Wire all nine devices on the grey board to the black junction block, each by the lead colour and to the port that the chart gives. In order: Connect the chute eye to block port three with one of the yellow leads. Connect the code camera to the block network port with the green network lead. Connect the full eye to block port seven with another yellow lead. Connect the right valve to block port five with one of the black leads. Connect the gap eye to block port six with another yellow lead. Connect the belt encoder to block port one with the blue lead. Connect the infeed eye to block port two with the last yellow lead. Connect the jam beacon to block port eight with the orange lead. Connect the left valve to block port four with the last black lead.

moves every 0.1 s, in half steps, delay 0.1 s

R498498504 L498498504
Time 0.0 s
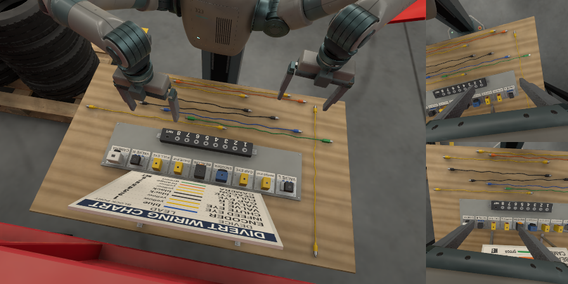C566 R459656343500600500596500473128e400604403 L572651352500600500596500474128e634583411

L498498502
L498498500498500500500
L496498496496502502500
L496500492494502502500
L494500488492504504500e500502500
L494502482490506506500e500500502
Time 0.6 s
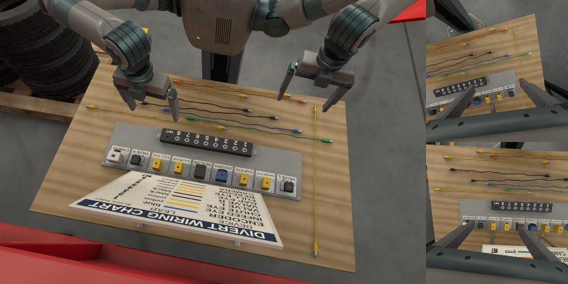C566 R459656343500600500596500473128e400604403 L572651351499600498596500473128e634583411

L492500476488508508500e502500502
L490500470484510508500e506502502
L488500466482510510500e508504502
L488500462478512510500e508506504
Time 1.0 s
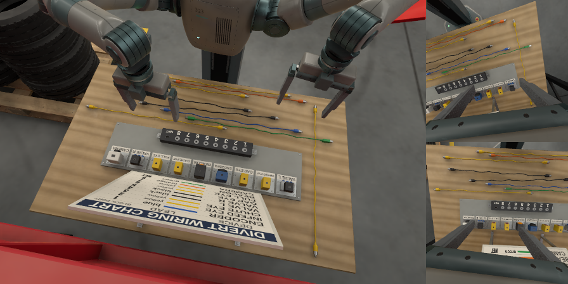C566 R459656343500600500596500474128e400604403 L571651346495599491595502468128e635584412

L488498456476514512500e510508506
L486494452474514512500e510508508
L484492448470516512500e512508508
L482488444468518512500e512508508
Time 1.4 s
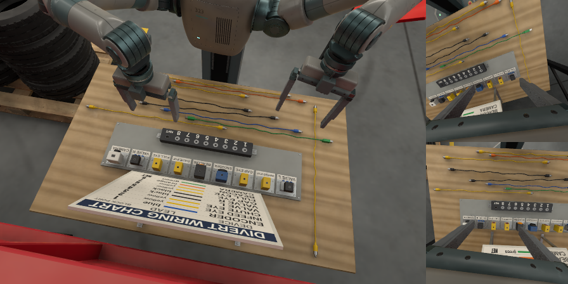C566 R459656343500600500596500473128e400604403 L569651338487597479592504461128e637585414

L482484442464520512500e514510510
L482478440462522512500e516512510
L480472438458524512500e518514512
L480466438456526512500e518514512
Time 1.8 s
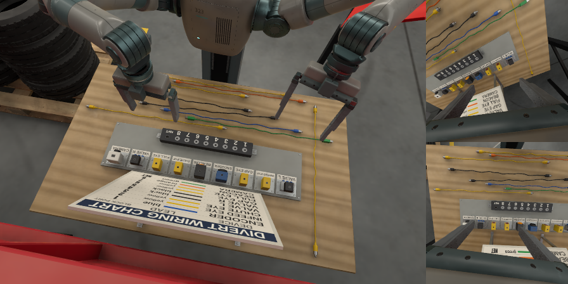C566 R459656343500600500596500473128e400604403 L566649328477590463586501450128e639586416

L478460440452528510500e518514512
L476454442450528510500e520514514
L476446446446530508500e520516514
L474438452444530508500e522518514
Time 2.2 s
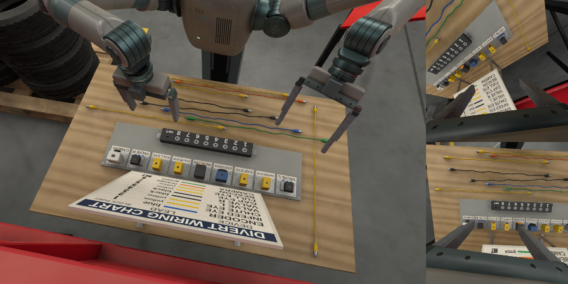C566 R459656343500600500596500474128e400604403 L562643318465575445577491437128e643589418

L476430458440532506500e524520516
L476422466438532504500e524522516
L480416476432534502500e526526520
L484406486428534500500e528530522
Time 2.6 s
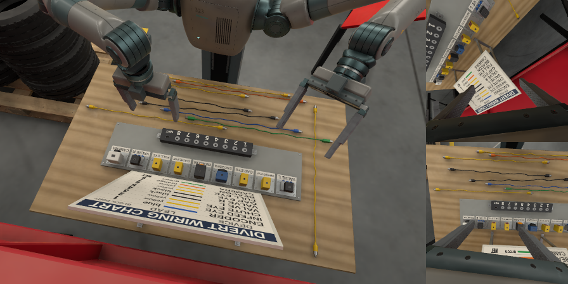C566 R459656343500600500596500473128e400604403 L559632310451553431566470431128e647592422

L490396500422534498500e532534526
L496386516414534494500e538540530
L504382538406534489500e542548536
L512386556402532483500e544556538
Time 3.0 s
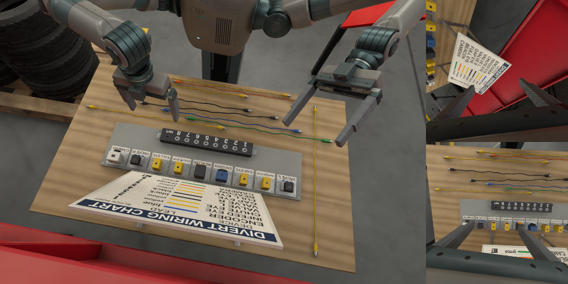C566 R459656343500600500596500473128e400604403 L557615310437521425551439440128e652597426

L514398572404528479500e544562538
L514416582408524478500e542568532
R498498502 L510430590410522478500e542572526
L503446596414522476500e538574520
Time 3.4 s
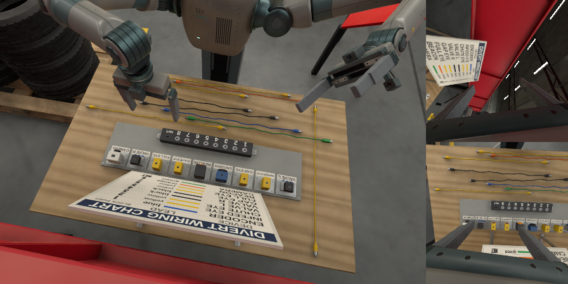C566 R459656343500600500596500473128e400604403 L560599321426489434535410476128e659607434

L497462604414522476500e534574514
L489480610416522474500e530576508
L483494616416524474500e528576502
L477510618416524472500e524578494
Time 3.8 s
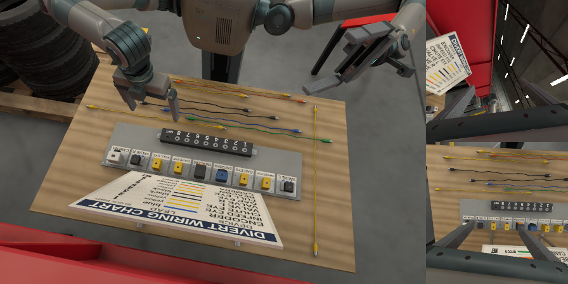C566 R459656343500600500596500473128e400604403 L560593337416472453521404519128e665619438

L471524622416526472500e520574488
L467540622416528472500e516572482
L465554620416528472500e512566478
L465570618418530470500e508564472
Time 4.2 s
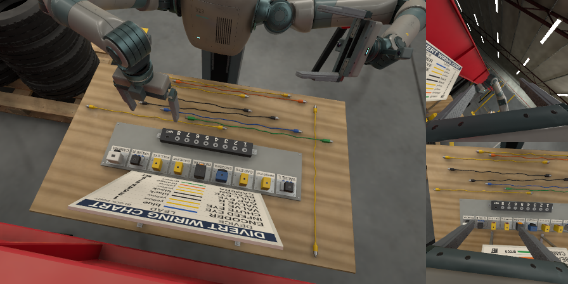C566 R459656343500600500596500473128e400604403 L556597357406471480512421560128e669631437

L467582614418532470500e506564466
L469594608420534468500e502560458
L471606598420534468500e498552454
L476614588422534468500e496548452
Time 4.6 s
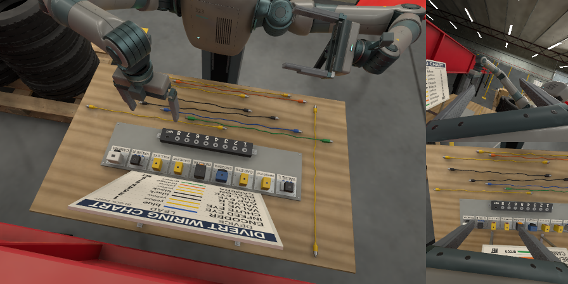C566 R459656343500600500596500473128e400604403 L551611375402485508514455588128e670641433

L482620578422536468500e492544446
L488624566424536466500e490540444
L496626554426536464500e488530442
L502628540428536464500e488524442
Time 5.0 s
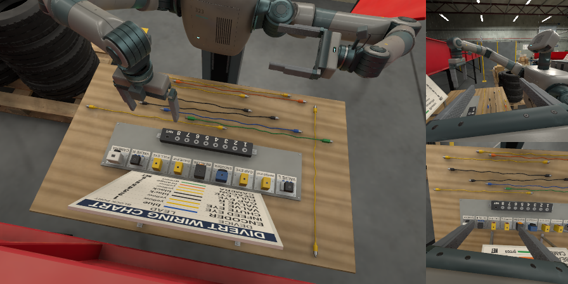C566 R459656343500600500596500473128e400604403 L548631388405511529528493596128e670648426

L508624526430536464500
L516622512434536462500
L522614500436536462500
L528606488438534462500e478506444
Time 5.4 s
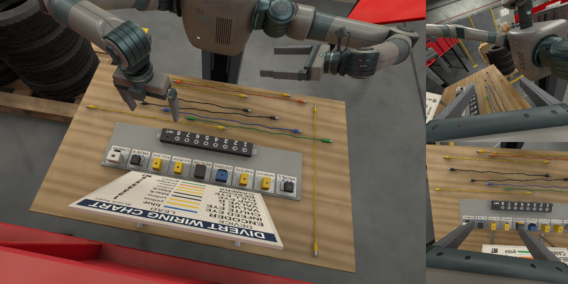C566 R459656343500600500596500473128e400604403 L549652391417543537549522585128e668652418

Re504500496 L532598478440534462500e480496448
L536588468444532460500e480490454
L542580460444532460500e478486452
L546572450442532456500e476484448
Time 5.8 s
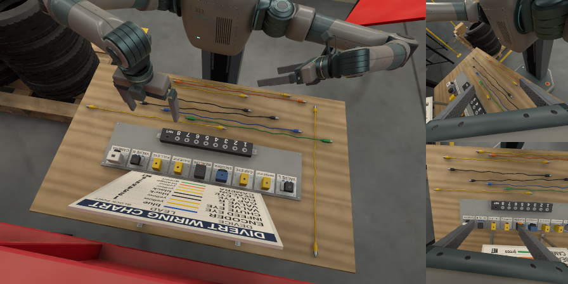C566 R459656343500600500596500473128e400604403 L554667388434568533568534565128e665652411

L548560444446528458500e476482454
L546544444454524462500e480478464
L546532444458522464500e480478466
L544522446460520464500e480474468
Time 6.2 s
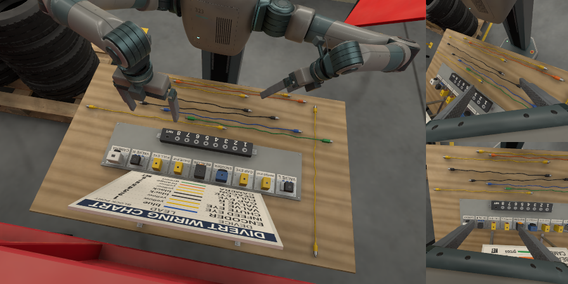C566 R459656343500600500596500473128e400604403 L562678378457589518585532542128e661650404

L542512446464518466500e482476470
L540504448466516466500e484472474
L540498450468514468500
L538494454470512470500
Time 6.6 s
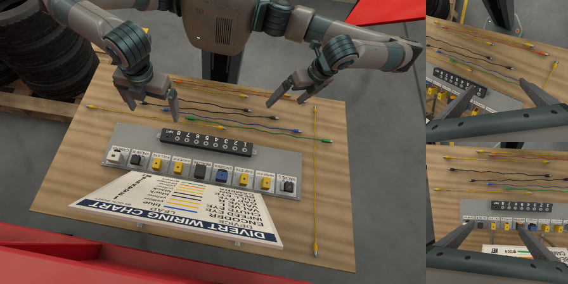C566 R459656343500600500596500473128e400604403 L570680369476597502594522527128e659645399

L534490456474510474500
L530488460478508476500e490478486
L526486464480506478500
L524484470482506480500
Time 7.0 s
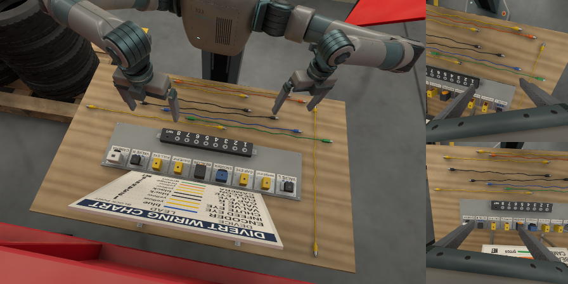C566 R459656343500600500596500473128e400604403 L576679361491599489598511519128e657642396

L520484476484504482500
L518484480486504486500
L514486484488502488500
L510490488492502492500e496488498
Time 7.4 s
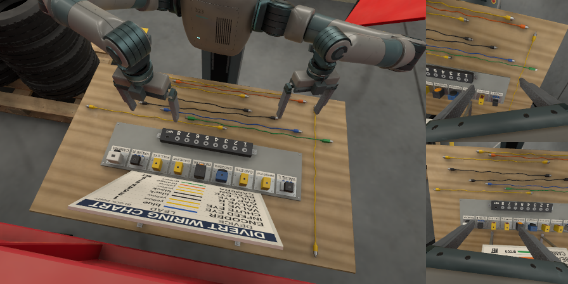C566 R459656343500600500596500473128e400604403 L579677357500598480599503516128e655639394

L506492492494502494500
hold
hold
hold
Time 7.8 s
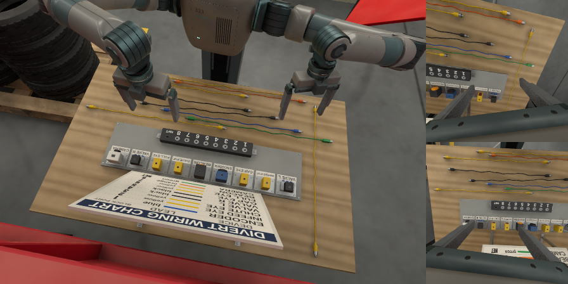C566 R459656343500600500596500473128e400604403 L581676355503597477599500515128e655638394

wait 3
L498496506
hold
hold
L498496504
hold
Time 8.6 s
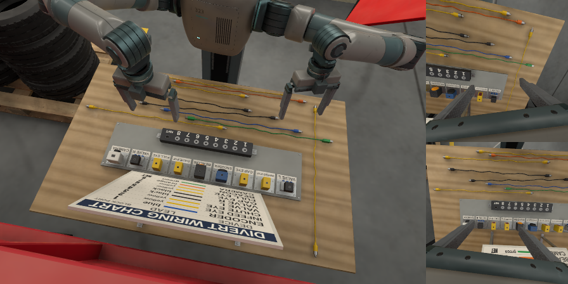C566 R459656343500600500596500473128e400604403 L580676356503597477599500515128e655638394

hold
B498498503
B490491510
B480482522
B469472533
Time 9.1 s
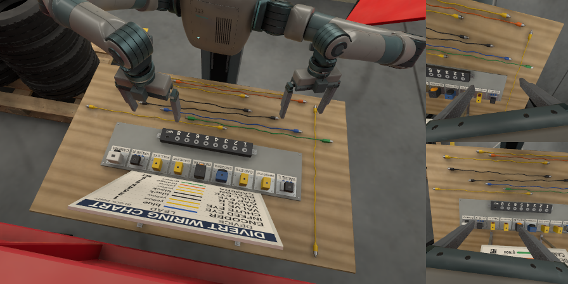C566 R461657344500600501597500475128e400604404 L582676358503597478599500516128e655638398

B462464542
B456458547
B454456551
B454457551
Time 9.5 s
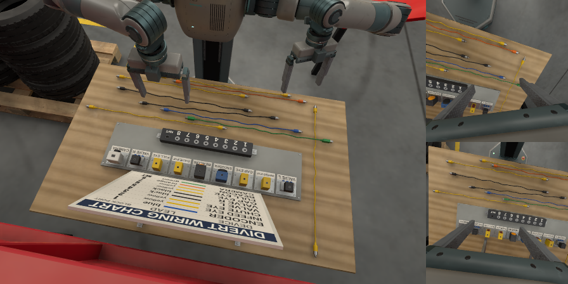C566 R467656360500600500599500487128e400604410 L585675389506597478596500528128e654637432

B458460548
B463465541
B471473532
B480482522
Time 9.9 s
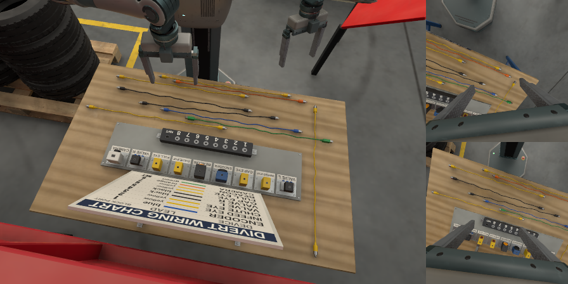C566 R472656375500600500600500500128e400604416 L586675420509597479591500541128e648638473

B491492510
hold
hold
hold
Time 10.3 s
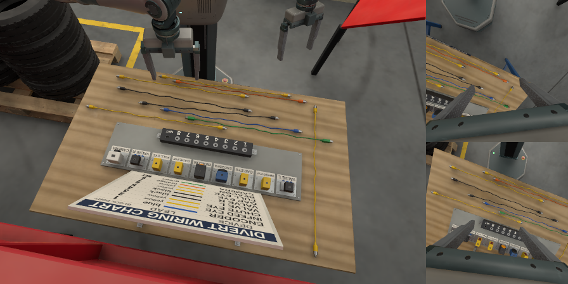C566 R473656378500600500600500503128e400604418 L585676425510597479590500543128e645638484

hold
hold
hold
hold
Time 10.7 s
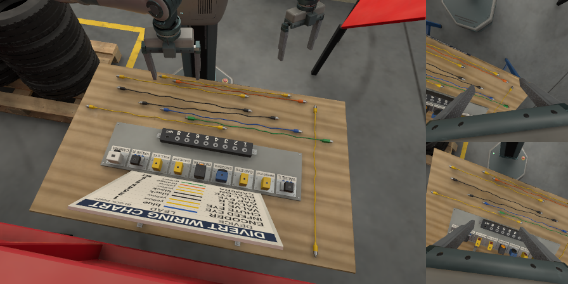C566 R473656378500600500600500503128e399604418 L585675426510597479590500543128e645638484

hold
hold
hold
hold
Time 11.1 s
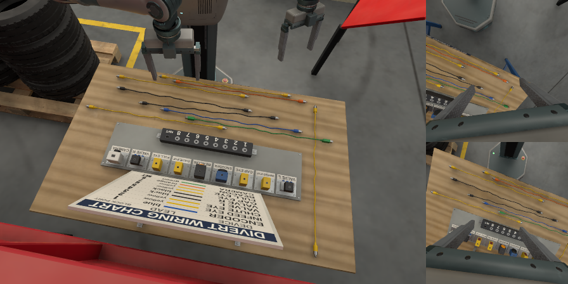C566 R474656378500600500600500503128e399604418 L586676425510597479590500543128e645638484

R480510514494512500493 L486504498496494498493
R462526526488526500480 L474514492492486496480
R434546544480544502500 L456526484488476494500
R412558558476556502488 L444532480486468492488
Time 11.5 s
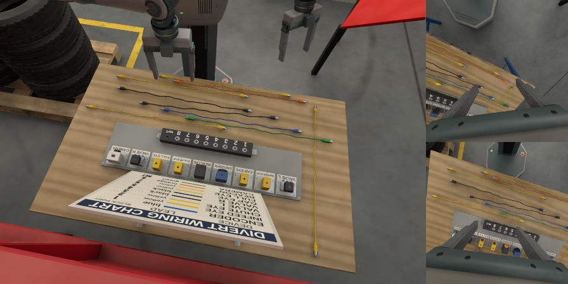C566 R470659380499600496600500495108e396604419 L584677424512597477588500547108e644637483

R400566565474564506500 L436536476484464490500
R396568567474568508487e418486550 L436538476484462488487
R396568569474570512500 L436538476484462488500e435460388
R396568571476570514488 L438540478486462488488e421444390
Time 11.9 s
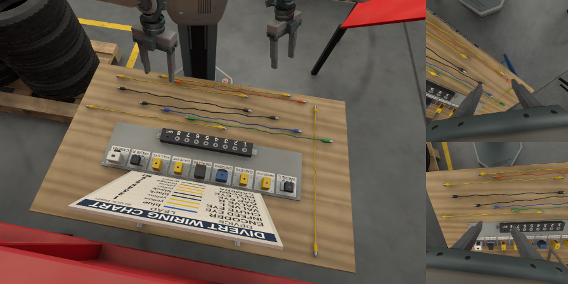C566 R454670390492598482591500460083e380603426 L574683420523593473577500564083e638633469

R394566573476570516500 L436538478486464486500e407426391
R392568573478570518487 L436538480486464484487e389416391
R390566575480570522500 L436536480486464484500e375414395
R390566577484570524487 L438538482486462484487e363426397
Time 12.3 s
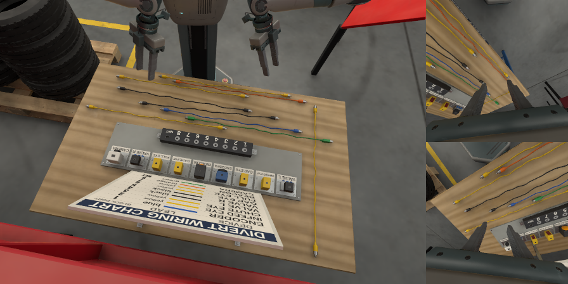C566 R437682402474593475568499427058e373599433 L563690416537589472561499579058e624622450

R392566579486570526500 L440538482488462482500e353434401
R392566579488568526488 L440538484488462482488e347454405
R392566581490568528500 L438538484490462482500e348478409
R394566583492568528492 L438540486492464482492
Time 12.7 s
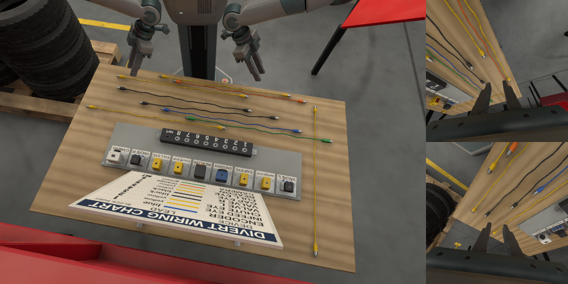C566 R419693415453586482535500406033e374599432 L553697413552582476543500590033e600610434

R402568581496566528500 L442546488494466482500
R414572574498560528500 L450554488494470482500
R432578562500548524500 L460568492494474484500
R450582548502538520500 L470578494496480488500
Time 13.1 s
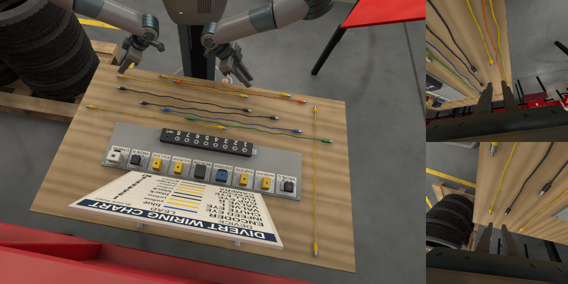C566 R402705427436577501499500400025e374606427 L544705410565575484524499597025e577612420

R466574534502528514500e510562464 L480574498498486492500
R478560524502520510500 L486560498498490494500
R488536516 L492538500
R496518510
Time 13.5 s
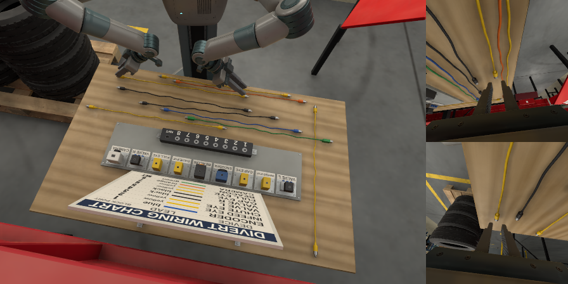C566 R396717433431571512483500402025e376617421 L540717409570571490515500599025e565623413

hold
hold
hold
hold
hold
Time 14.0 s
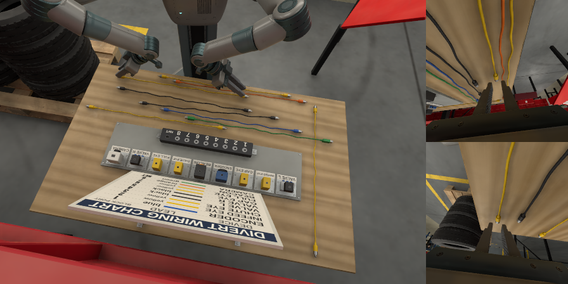C566 R396719433431571513482500402025e376619420 L540718409570570489515500599025e564625412

L502498502
R502496502 L504500502
L506500502
hold
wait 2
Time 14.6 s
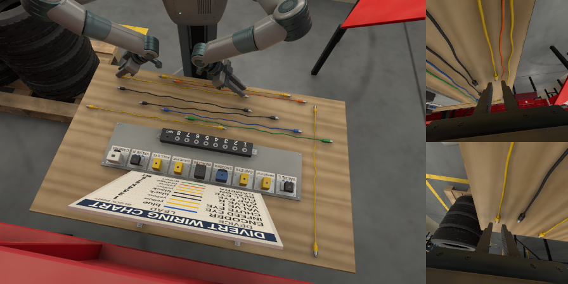C566 R396719433431571513482500402025e376618420 L540718409570571489515500599025e564625412

hold
R502508504500496502500 L500506500500506500496e496500498
R502516504500492502500 L502516500500510500500
R502524502 L502524500
R502524502 L502526500
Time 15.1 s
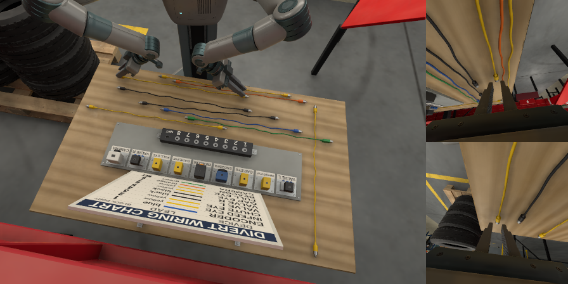C566 R396720433430571512483500401025e377619419 L540719409570570488517500599021e564625412

R502516502 L500518500
R502510502498500500500 L500510498
R502508502 L500508500
R502510502 L500510500
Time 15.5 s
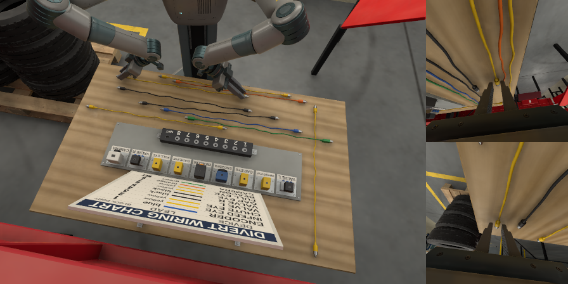C566 R396723433430570510485500401025e378622417 L540723409570570487519500598021e563627411

R500512502 L500512502
R500510502 L500512502
R500506502
hold
